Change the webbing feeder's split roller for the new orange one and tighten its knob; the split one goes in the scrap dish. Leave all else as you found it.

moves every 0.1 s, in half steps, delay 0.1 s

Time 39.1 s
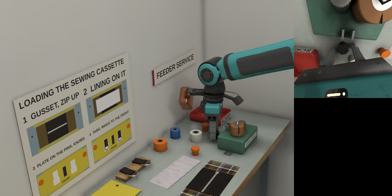C521 R546659559500600500470500404050

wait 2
R502480500502502500500
R502464500504504501500
R501448502509514504500
R500444500516524510500
R501446496521534513500
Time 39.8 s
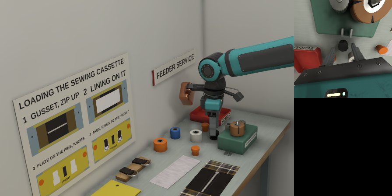C521 R546653559498600504465503407050

R507448489525538516509
R511454480527540517500
R514458475527542517500
R518460469527542517500
R518462467526542519500
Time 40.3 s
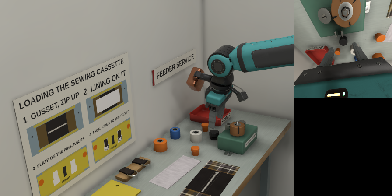C521 R548644556491597523439513422059

R521464464526540519500
R521464462527540517500
R524464460527540517500
R524464460527542517500
R524466460527542517500
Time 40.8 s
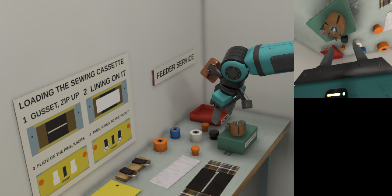C521 R552638548489589544418517445059

R524466460527542517500
R524470460527540517500
R523472462527540517500
R523476462525540516500
R522480466525542516500
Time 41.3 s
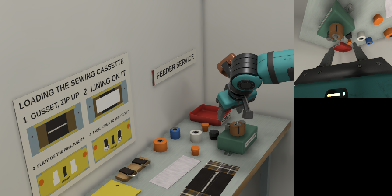C521 R556632541494578562405514474059

R522486468525542516500
R521492472527542517500
R520500478527540517500
R517506481525538516500
R513514489520530513500
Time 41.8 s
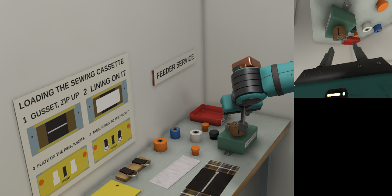C521 R560631536505566575400504503059

R508514494514522510500
R505510497507514504500
hold
hold
hold
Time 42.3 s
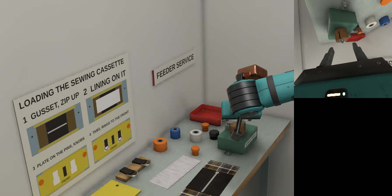C521 R561633535511561578401500514059

hold
R502510507
R505522515
R506540528
R508550535
R506550534
R508544529
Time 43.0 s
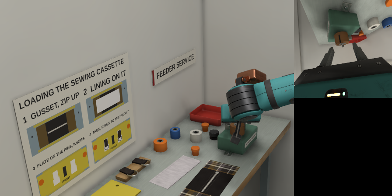C521 R562639539511561578401500514059

R506532520
R503520513
R502510507
hold
hold
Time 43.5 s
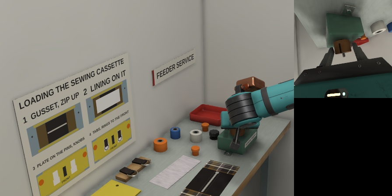C521 R562645543511561578401500514059

R502498499500500500460
R502498499500500500460
R502498499500500500460
R502498499500500500490
R502498500500500500490
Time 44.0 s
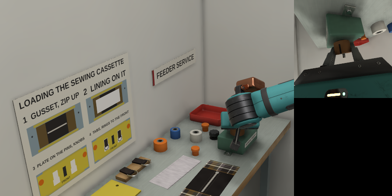C521 R562645543511561578401500514045

R502498500500500500490
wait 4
R502480499
R502462499
R502440499
R502428500500498502500
R499424504500492500500
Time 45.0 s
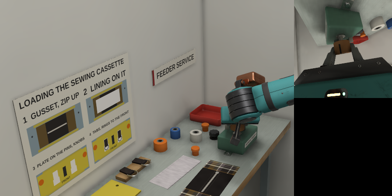C521 R562638543511562578401500514045

R496430516502482500500
R488450542502470500500
R481474572502460500500
R475494597500454500500
R472506610500450500500
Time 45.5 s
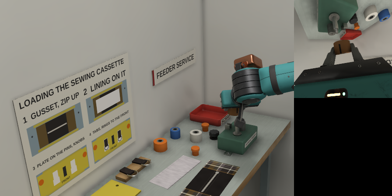C521 R559630552496562578400501494045

R472512617501450502500
R472514619501448502500
R472514619501448502500
R472514617502450500500
R477514606502454500500
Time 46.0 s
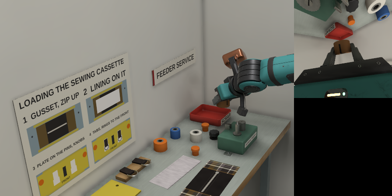C521 R553633575469562572408500460045

R480514594501460502500
R482512582501462502500
R485514571501466502500
R488520561502468500500
R489522553502470500500
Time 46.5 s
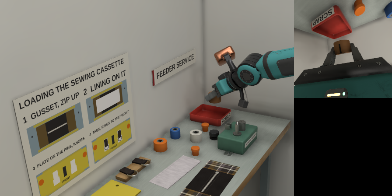C521 R549636592451562561422500437045

R489530545502470500500
R489538538502468500500
R491544531502468500500
R491542519501472502500
R496536509500478502500
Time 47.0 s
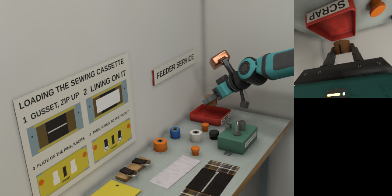C521 R547644600439562550437500422045

R498524501500486502500
R500510500
hold
hold
hold
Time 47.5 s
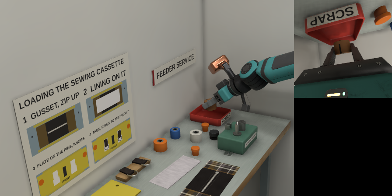C521 R546648601436561546442500419045

R500516498
R502534499500500498500
R502548500
R502550500
R502540500
R502528499
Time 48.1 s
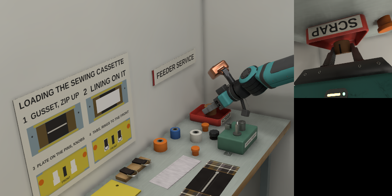C521 R546655601436562546442500419045

hold
R500504498502500500511
hold
hold
hold
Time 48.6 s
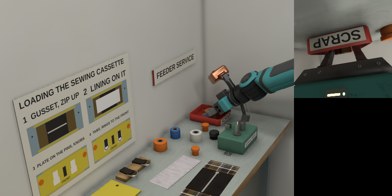C521 R546658601436561546442501419056

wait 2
R505482495
R508462492
R511430488500498500500
R509406480500496500507
R489402458
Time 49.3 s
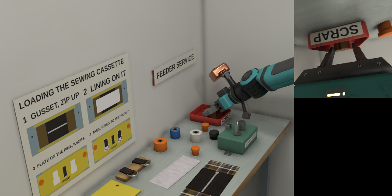C521 R547652600436561546442501418057

R465414432500496500500
R437438409500496500500
R421460399500494500500
R412476395
R411486392500494500500
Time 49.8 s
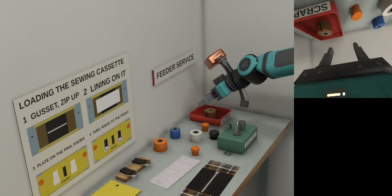C521 R538638585435562544445501417063

R409488392
R411488390500494502500
R409488390
R411490392500494502500
R409496392500494500500
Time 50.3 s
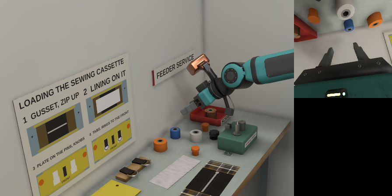C521 R520636564433562542447501415063

R412506395500494500500
R422528405498494500500
R436550423498494501500
R459560449
R478554472500496502500
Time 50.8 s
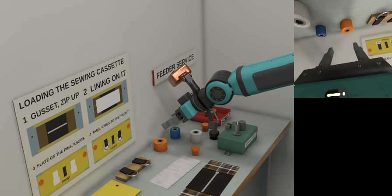C521 R504641545432562540450501413063

R493534488
R499516496
hold
hold
hold
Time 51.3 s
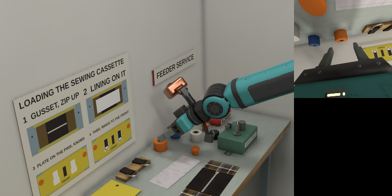C521 R502647543431562539451501413063

R495510503
R488522507
R478540515
R473550520
R473548518
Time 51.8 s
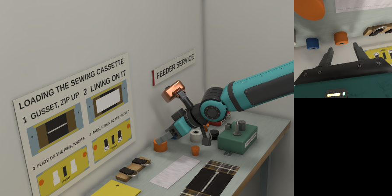C521 R499652545431562539451501413063

R478542515
R485528511
R490518508
hold
hold
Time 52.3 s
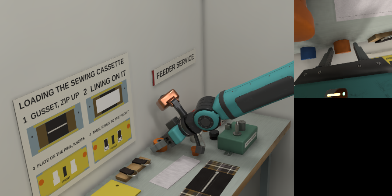C521 R495659547431562539451500413063

hold
R502498499500500500460
R502498499500500500460
R502498499500500500460
R502498499500500500460
R502498500500500500490
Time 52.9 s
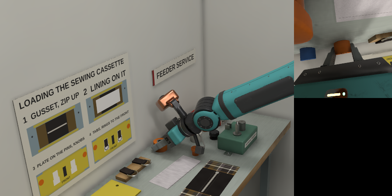C521 R495659547431562539451501413044

R502498500500500500490
R502498500500500500490
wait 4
R502482499500502500500
R502466500500506500500
R504448501500514500500
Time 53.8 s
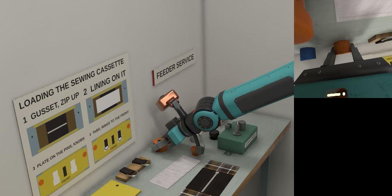C521 R495658547432562539451501413044

R506440501500522500500
R514436501500530500500
R531438501500538500500
R551442502502544500500
R569448502501548502500
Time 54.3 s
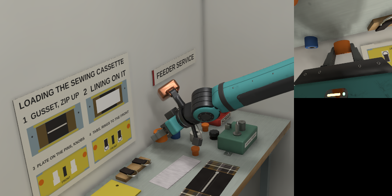C521 R498647547440562550437500423044

R582454499501550502500
R593462498500550500500
R598468495500550500500
R602472494500550500500
R603474492500550500500
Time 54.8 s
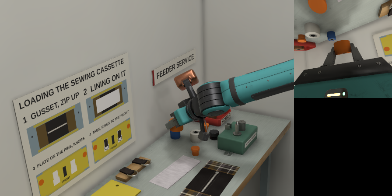C521 R514639547459561567415500448044

R605476490500550498500
R605476490500550498500
R605476490500550498500
R606476488498550500500
R606476488498550500500
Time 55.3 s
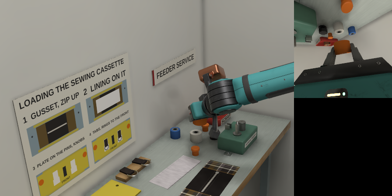C521 R535634546484561578402500480044

R606478486498552500500
R602482487499552498500
R596488486499550498500
R587496488499548498500
R573504489499542498500
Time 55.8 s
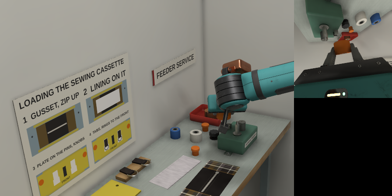C521 R555631544511561578401500514044

R551512492499534498500
R530514495499524498500
R515512497
R507506498
hold
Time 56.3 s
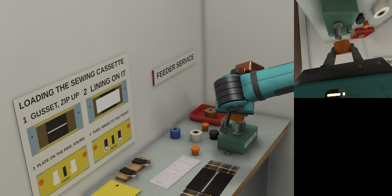C521 R563633543527561575406501533044

hold
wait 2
R502502500
R502506500500500502500
R502510500
R502512499
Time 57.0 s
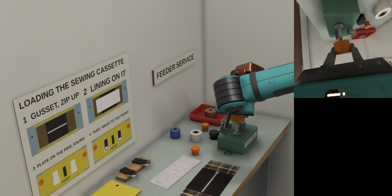C521 R563634543527561574406501533044

R502512499
R500514498
R500514500
R500514500
R502512500
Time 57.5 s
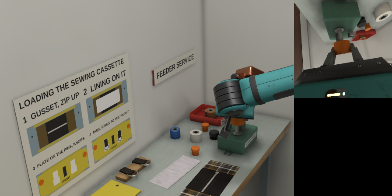C521 R563637543526562574406500533044

R502512499
R502514499
R502514499
R502514499
R502512499
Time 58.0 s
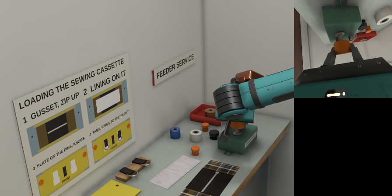C521 R563640543526562574406500533044

R502514500
R502514500
R502514500
R502512499
R502512499
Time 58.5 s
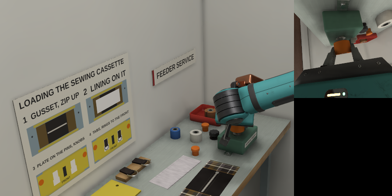C521 R563643543526562574406500533044

R502512499
R500512498
hold
hold
R502500500
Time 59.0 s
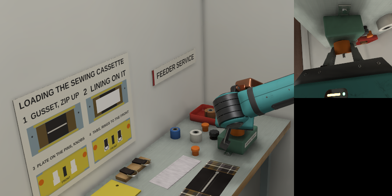C521 R563645543527561574406501533044

hold
hold
R502498499
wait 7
R502498499500500500512
hold
hold
hold
hold
hold
R499484496
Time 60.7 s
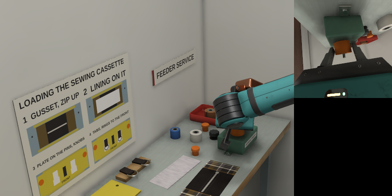C521 R563645542526562574406501533056

R498470493498496501500
R495456488490486498500
R495454486481476495500
R492460490473468494500
R489466495469464493496
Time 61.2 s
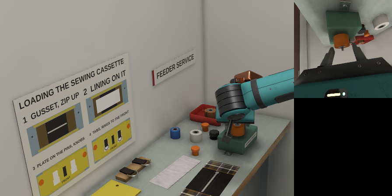C521 R562639541520567571403505523056

R485476503469462493500
R481486512469460493500
R479496520469460493500
R477502525467460492500
R477506529467462492500
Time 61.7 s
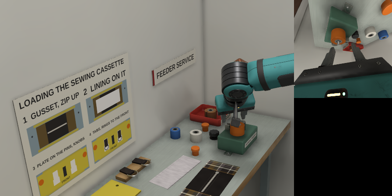C521 R558636543507581558401513494052

R476508533467462492500
R475512535469462493500
R475514537469460493500
R475514535469460493500
R475516535469460493500
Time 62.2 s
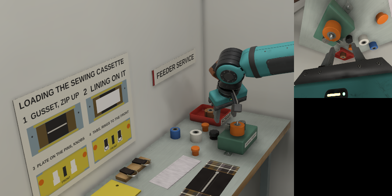C521 R552639550499592539408514465052

R478516534469462493500
R480518534469462493500
R480520530467462492500
R483522527467460492500
R487524521469462493500
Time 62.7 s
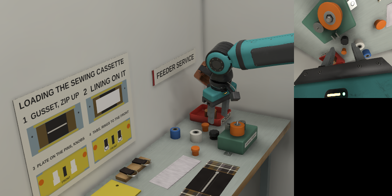C521 R548643556498599517421508439052

R490526518471464493500
R495524511477472494500
R497518505482480496500
R500510500490488498500
hold
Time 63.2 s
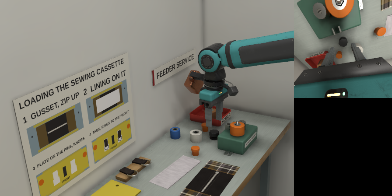C521 R546648559500600501435500424052

hold
hold
hold
R500516500
R500536500
R500554500
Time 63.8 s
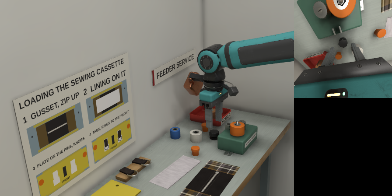C521 R546650559500600500436500424052

R500556498
R502546499
R502532499
R502516500
hold
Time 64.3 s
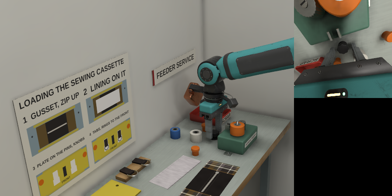C521 R546659559500600500436500424052

hold
hold
R500498498500500500460
R500498498500500500460
R500498498500500500460
R502498499500500500490
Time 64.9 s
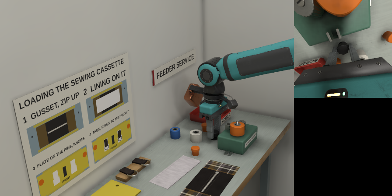C521 R546660559500600500436500424031

R502498499500500500490
R502498499500500500490
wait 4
R502482500500498500500
R502464500500494500500
R502442499500482500500
R503428497500468500500
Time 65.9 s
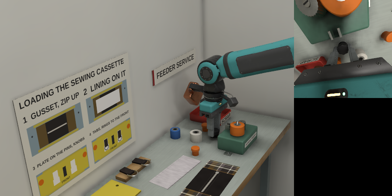C521 R546656559500600500438500422031

R506420491500458500500
R512420482500452500500
R521422472500450500500
R530428462500450500500
R538434454500450500500
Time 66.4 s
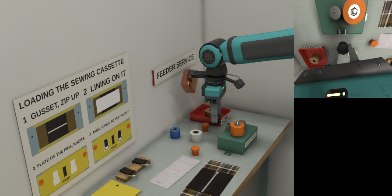C521 R548641555500600500466500406031

R541440448500450500500
R544446445500450500500
R544452445498450500500
R541464448498450500500
R538476454498450500500
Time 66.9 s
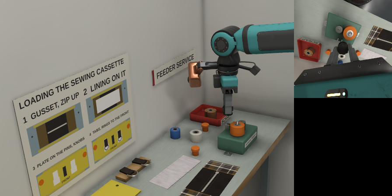C521 R557630545500600500500500400031

R530496462500452500500
R524510469500456500500
R515520479500464500500
R509522488500474500500
R505516495500484500500
